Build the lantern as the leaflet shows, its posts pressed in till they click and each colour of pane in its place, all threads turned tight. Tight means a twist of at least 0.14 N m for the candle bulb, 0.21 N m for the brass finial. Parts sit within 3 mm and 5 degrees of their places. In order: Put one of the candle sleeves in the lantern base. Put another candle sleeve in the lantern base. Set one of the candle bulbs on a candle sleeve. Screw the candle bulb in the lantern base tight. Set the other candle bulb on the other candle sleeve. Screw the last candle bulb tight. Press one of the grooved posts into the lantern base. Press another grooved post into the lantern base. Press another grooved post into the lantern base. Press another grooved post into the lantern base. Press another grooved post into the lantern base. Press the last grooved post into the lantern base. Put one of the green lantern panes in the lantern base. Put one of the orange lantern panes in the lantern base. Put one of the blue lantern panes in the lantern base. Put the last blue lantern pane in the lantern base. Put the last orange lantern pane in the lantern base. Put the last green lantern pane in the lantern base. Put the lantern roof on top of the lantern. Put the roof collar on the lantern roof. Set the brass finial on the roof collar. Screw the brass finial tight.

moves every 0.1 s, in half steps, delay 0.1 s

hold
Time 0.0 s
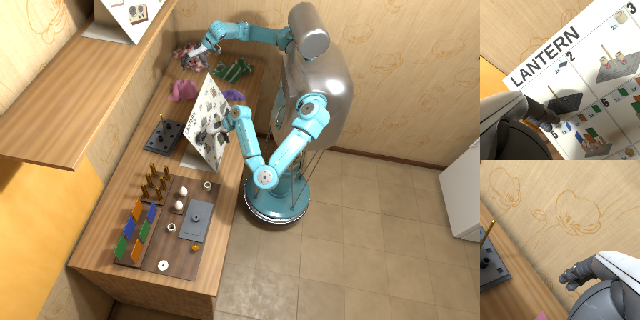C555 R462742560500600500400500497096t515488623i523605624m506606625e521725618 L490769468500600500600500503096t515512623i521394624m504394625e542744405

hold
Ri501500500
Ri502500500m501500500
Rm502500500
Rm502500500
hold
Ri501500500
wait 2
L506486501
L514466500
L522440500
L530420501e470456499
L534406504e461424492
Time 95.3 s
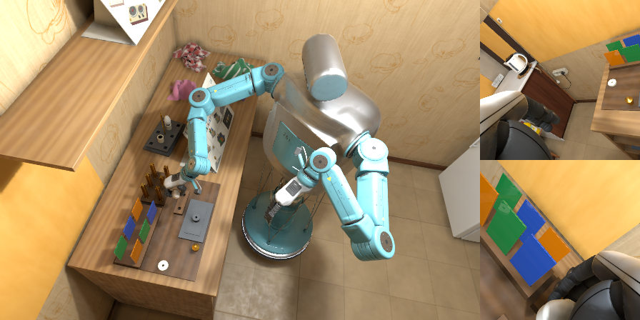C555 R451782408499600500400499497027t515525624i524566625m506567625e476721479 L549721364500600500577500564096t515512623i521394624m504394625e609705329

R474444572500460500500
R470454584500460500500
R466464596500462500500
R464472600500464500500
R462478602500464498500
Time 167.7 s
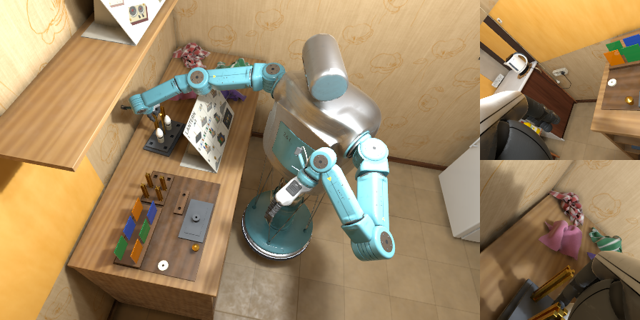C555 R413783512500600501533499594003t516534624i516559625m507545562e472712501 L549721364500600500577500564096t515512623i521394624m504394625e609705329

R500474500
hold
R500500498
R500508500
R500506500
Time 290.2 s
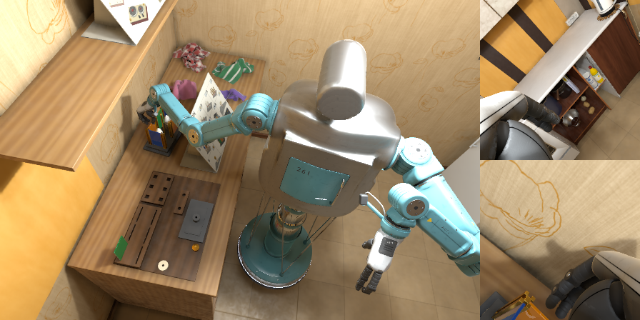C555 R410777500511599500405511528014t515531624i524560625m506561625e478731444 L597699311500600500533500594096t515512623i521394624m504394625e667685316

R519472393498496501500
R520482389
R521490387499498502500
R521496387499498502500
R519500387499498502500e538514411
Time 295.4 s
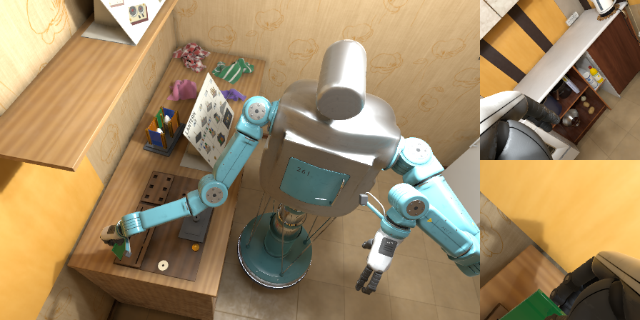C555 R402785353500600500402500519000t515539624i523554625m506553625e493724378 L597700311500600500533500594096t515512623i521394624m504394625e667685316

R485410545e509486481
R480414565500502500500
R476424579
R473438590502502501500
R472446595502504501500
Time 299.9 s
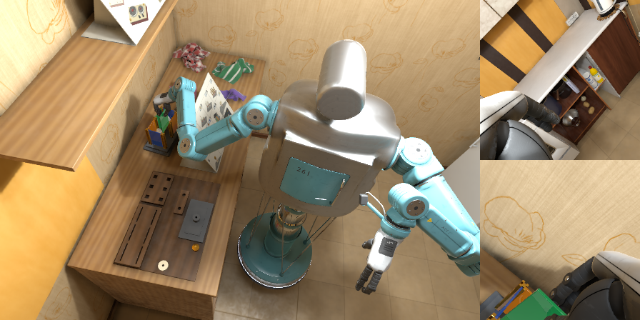C555 R429760496493600502404493526000t515539624i524554625m507553625e472728425 L597700311500600500533500594096t515512623i521394624m504394625e667685316

R500506500
hold
hold
R500518500
R500538500
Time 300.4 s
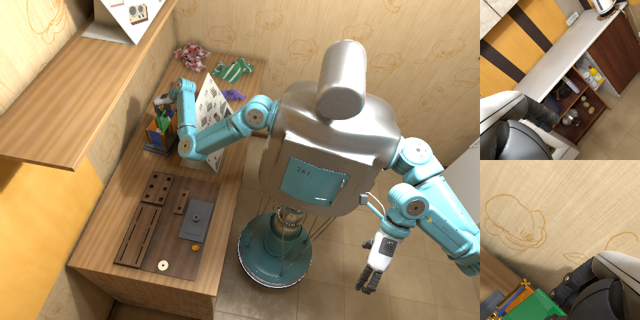C555 R429761496493600502404493526000t515539624i524554625m507553625e472729425 L597700311500600500533500594096t515512623i521394624m504394625e667685316

R500548500499500496500
R500546500498500492500
R498546501497500490500
R498546501497500488500
R498546501497500488500
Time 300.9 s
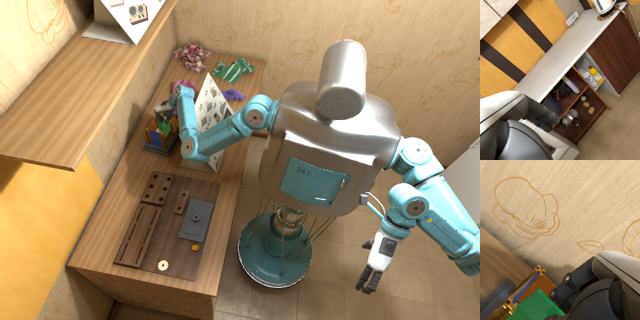C555 R429773497499600501403499526000t515539624i524554625m507553625e475731426 L597700311500600500533500594096t515512623i521394624m504394625e667685316

R498546501497500488500
R498546499497500488500
R499544498497500490500e518516514
R500534500e522520513
R502522499e519516509
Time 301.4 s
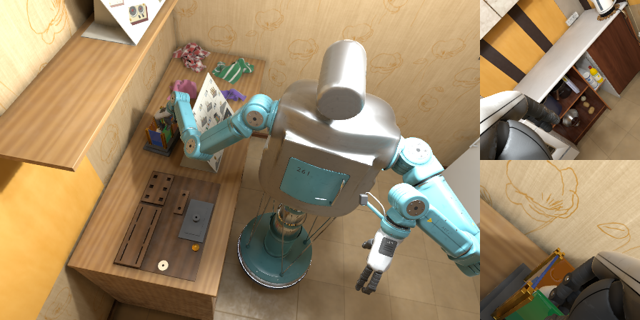C555 R428785496508600498404509526000t515539624i524554625m507553625e477733429 L597700311500600500533500594096t515512623i521394624m504394625e667685316

Re511508503
R502502499
hold
hold
Rt501506498i499498499m499496498
Rt499500500i500499500m500499500e510508506
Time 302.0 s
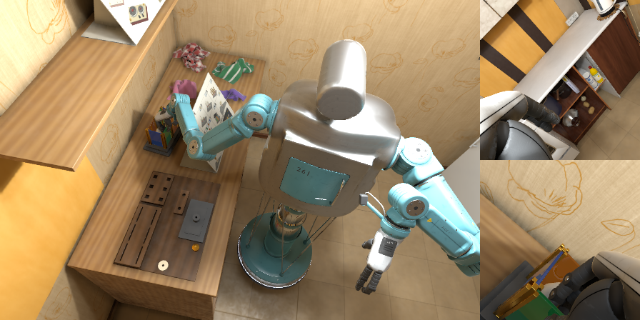C555 R429787496508600498404509526000t515539624i524554625m507553625e480735431 L597700311500600500533500594096t515512623i521394624m504394625e667685316

Rt500499500i500501500m500501500
R502498499t500498500i500502500m500502500e514512506
R502482499501500504500t500498500i500502500m500502500
R502460499502500508500t500497500i500503500m500502500
R501434498503500512500t500494500i500507500m500508499
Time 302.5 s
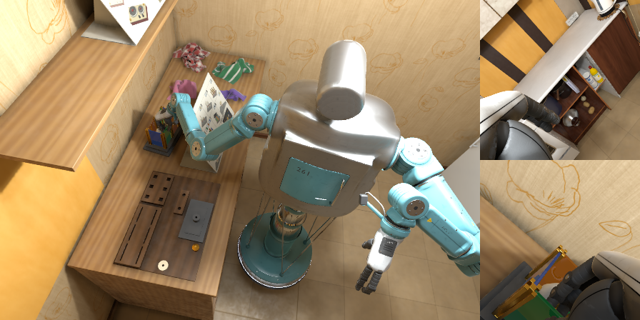C555 R429784497507600498404507526005t515536624i525557626m507556626e482737432 L597700311500600500533500594096t515512623i521394624m504394625e667685316

R502420499503500512500
R500424500502500508500i499504500m500505500
R500442500
R500468500
hold
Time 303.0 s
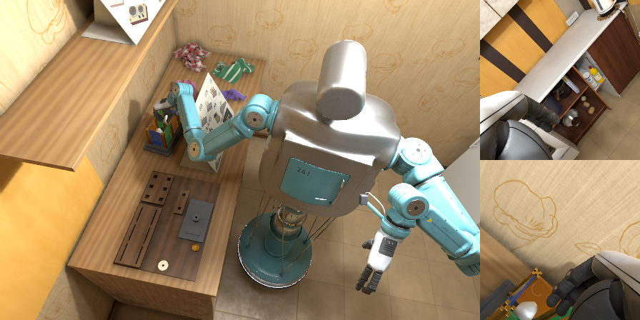C555 R429767496500600500403500526017t515531624i524563626m507563625e480736430 L597700311500600500533500594096t515512623i521394624m504394625e667685315

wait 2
R498498501
R495490505502502501500
R491476513507502504500e507504511
R482460519512504507500e518512522
R475444521517504510500e528518534
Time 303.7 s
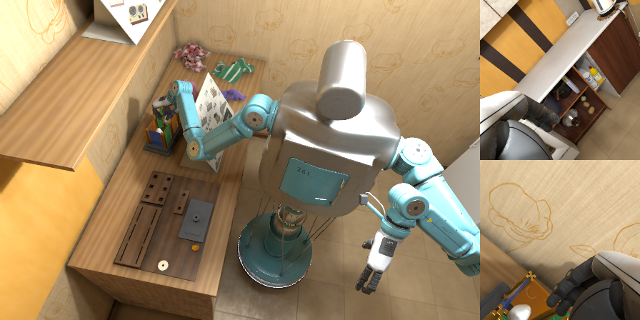C555 R428764498499600502404499527017t515531624i524563626m507563626e480736431 L597700311500600500533500594096t515512623i521394624m504394625e667685316

R467432515518502514500e534518542
R461428502519498516500e543518552
R457428487519496516500e550518561
R456438468515492517500e556514570
R461454446510488514500e562508576
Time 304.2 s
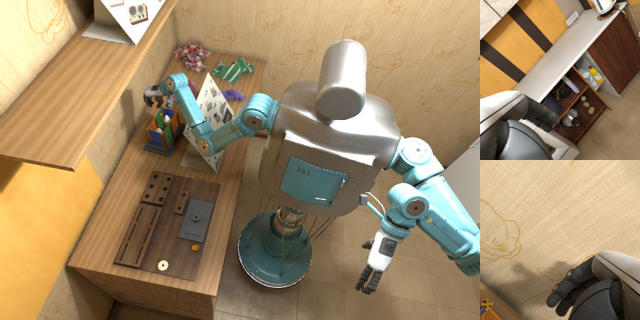C555 R419747500488598519405484526017t515531624i524563626m507563626e489740443 L597700311500600500533500594096t515512623i521394624m504394625e667685316

R470474429503484510500e567500579
R486500417497482503500e568492581
R502526415491482498500e569482579
R519546418485484492500e569476577
R536558426482488486500e563470570
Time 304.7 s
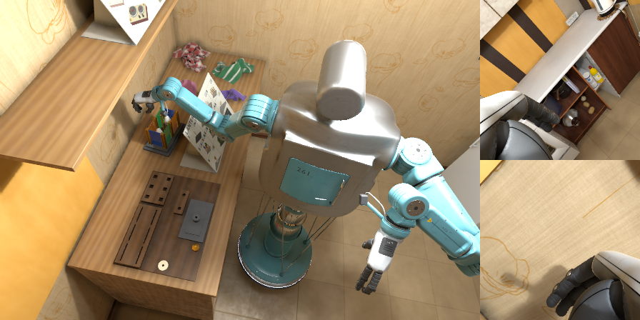C555 R412743482480596519403478513017t515531624i524563626m507563626e506739463 L597700311500600500533500594096t515512623i521394624m504394625e667685316

R549562437483492482500e557466563
R555560452482496480500e550466553
R555554464485500481500e543468542
R547542475488502485500e532472533
R533528485491502488500e520480521
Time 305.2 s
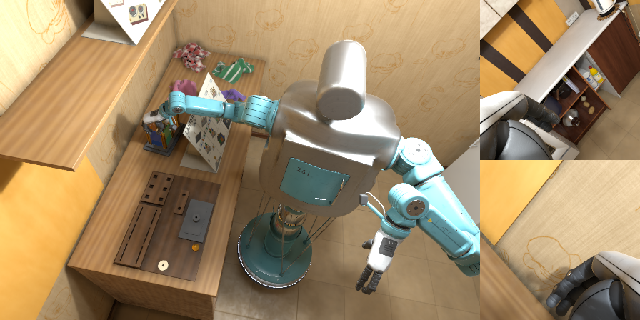C555 R424757467493600506401492509017t515531624i524563626m507563626e520731478 L597700311500600500533500594096t515512623i521394624m504394625e667685316

R519516493494500493500e511490511
hold
hold
hold
hold
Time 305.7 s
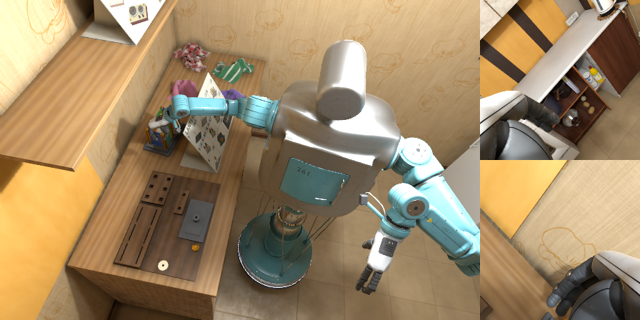C555 R430762464500600500401500511017t515531624i524563626m507563626e523729481 L597700311500600500533500594096t515512623i521394624m504394625e667685316

R504506476t500495501i500504500m499504500
R507512448t500489501i500510500m499510500
R510520421t500485500i500515500m500515500
R514524405t500487500i500513500m500513500
R515526396500498500500
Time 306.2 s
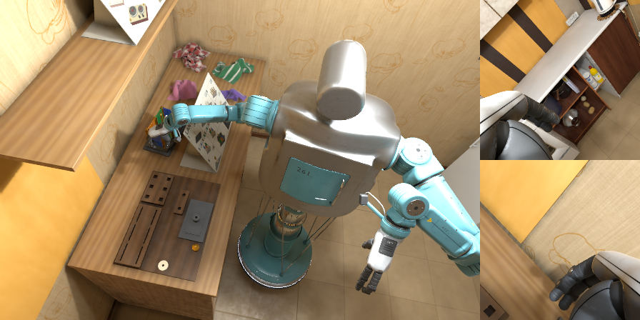C555 R431765452500600500401500510041t515519625i524575626m506575626e522732478 L597700311500600500533500594096t515512623i521394624m504394625e667685316

R517528396499494498500
R524528396499488498500e487516476
R530528398500482500500e490502494
R542528404498476501500e499504496
R550530410498472501500e508508492
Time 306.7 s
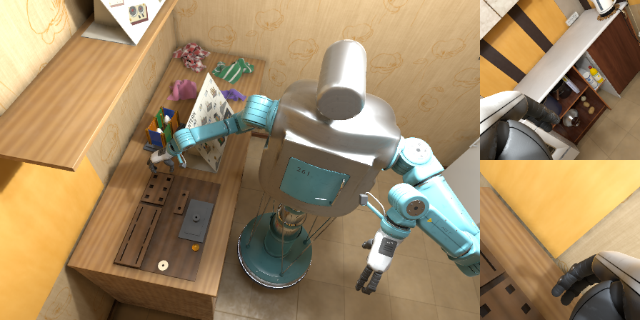C555 R438773426500600501400500501052t515513625i524580626m506580626e519738470 L597700311500600500533500594096t515512623i521394624m504394625e667685316

R559530413498472499500e505498503
R567530420499472498500e506496507
R575528426500472500500e505492511
R581530432500472500500e505492511
R580536437498470499500e512496507
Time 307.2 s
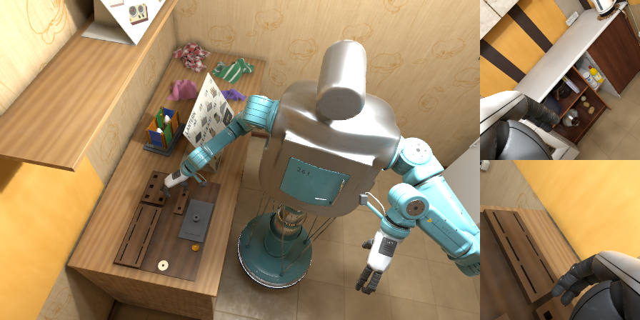C555 R453780406500600501402500478052t515513625i524580626m506580626e521738470 L597700311500600500533500594096t515512623i521394624m504394625e667685316

R577546442498468499500e518502499
R567558449499466498500
R554568461500466500500
R532564475500474500500
R516554489499486498500
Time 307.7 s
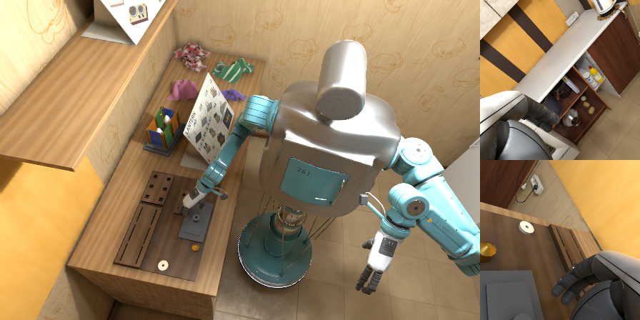C555 R472794392500600500414500449052t515513625i524580626m506580626e524738470 L597700311500600500533500594096t515512623i521394624m504394625e667685316

R505530496498494499500
hold
R500502500500500500500
hold
hold
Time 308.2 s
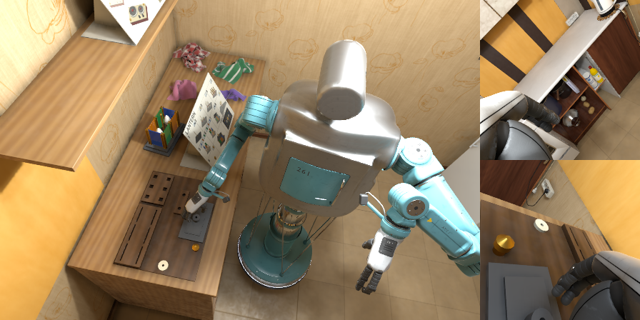C555 R473800391500600500416500446052t515513625i524580626m506580626e524739470 L597700311500600500533500594096t515512623i521394624m504394625e667685316

R498516499
R498532499
R498540499e490504494
R500536500e489502497
R498520501e493500498
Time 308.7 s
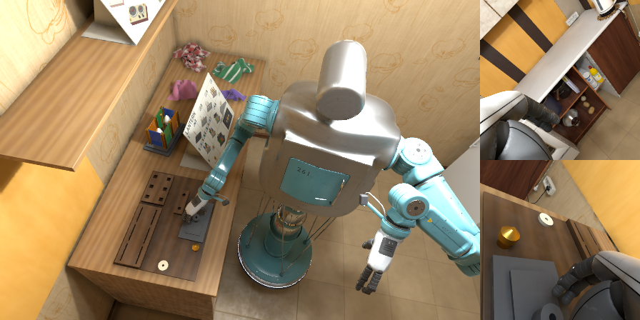C555 R473805390500600500416500446052t515513625i524580626m506580626e524740468 L597700311500600500533500594096t515512623i521394624m504394625e667685316

R500506500
hold
hold
Rt500506500i500495500m500495500
R502502499
Rt500506500i500495500m500495500
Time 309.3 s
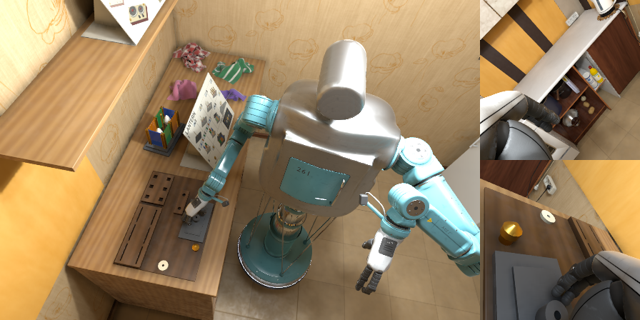C555 R473808390500600500416500446047t515516625i524578626m506578626e523740468 L597700311500600500533500594096t515512623i521394624m504394625e667685316

Rt500505500i500494500m500495500
Rt500505500i500494500m500495500
Rt500505500i500494500m500495500
Rt500506500i500494500m500494500
Rt500506500i500494500m500495500
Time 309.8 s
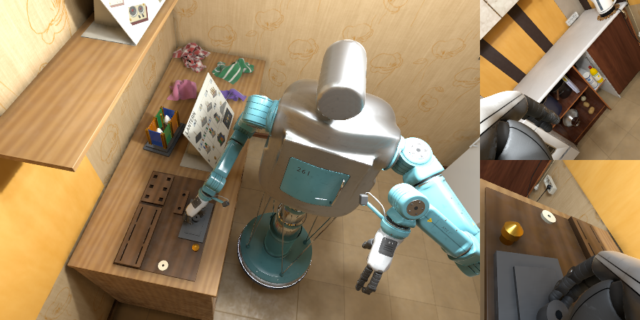C555 R473808390500600500416500446032t515523625i524569626m506570626e523740468 L597700311500600500533500594096t515512623i521394624m504394625e667685316

Rt500506500i500494500m500494500
Rt500503499i500499499m500499499
Rt501509497i500496498m500497498
Rt501516495i499493498m500494497
R500500500t502521494i499490498m500491497
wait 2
Ri498491497
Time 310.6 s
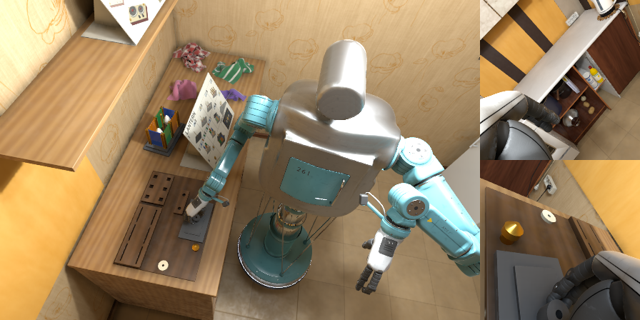C555 R473808390500600500416500446024t515527624i524564625m507566625e523740468 L597700311500600500533500594096t515512623i521394624m504394625e667685316

hold
R500496500
R500478500
R497454503
R489428507
R479410516500502500500
R464404526
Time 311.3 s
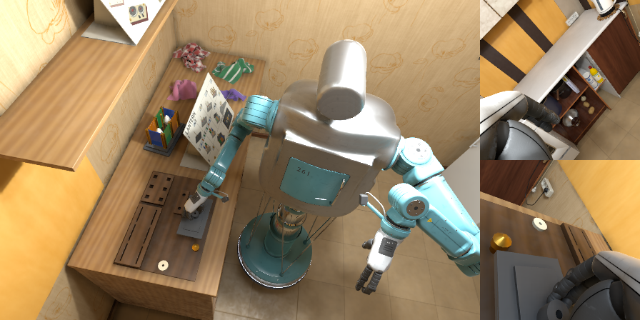C555 R472797391500600500416500446024t515527624i524565625m507566625e522738470 L597700311500600500533500594096t515512623i521394624m504394625e667685316

R452410536
R441420543500502500500
R434428547e448446539
R427436553e452442538
R424442556501502502500
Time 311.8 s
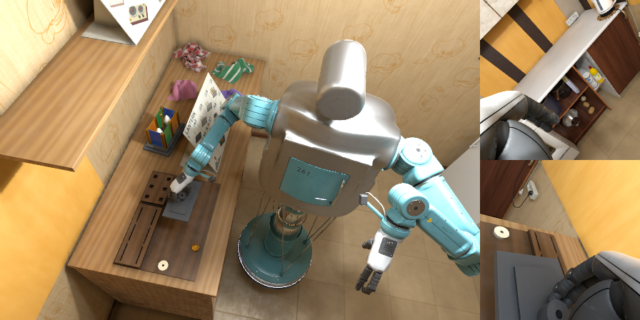C555 R458776402500600500415500447024t515527624i524565625m507566625e511727480 L597700311500600500533500594096t515512623i521394624m504394625e667685316

R423450558e486470518
R423454558e499492504
R422456563500502500500e501506496
R425456568e496504495
R431458573e496506495
